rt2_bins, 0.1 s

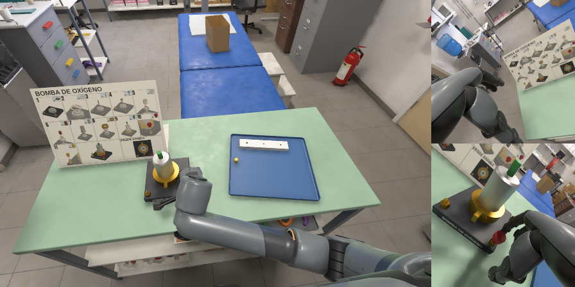R 441 30 64, 1 0 -100, 100 4 1, 41, tips 17 10 123, 28 90 124, 6 44 75, -13 40 67. L 359 421 455, -1 0 -100, -95 -30 1, 96, tips 17 13 122, 29 -106 123, 6 -107 125, -18 -107 121. Base. Head -8 50. Camera 126 -11 679, 63 -9 -77, -14 -99 0

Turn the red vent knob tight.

0 126 126 128 128 128 128 155 128 128 128 128 128 128 128 128 128 128 128 128 128 128 128 128 128 128 0 128 128 128 128 128 128 128 128 128 128 128 128 128 128 128 128 128
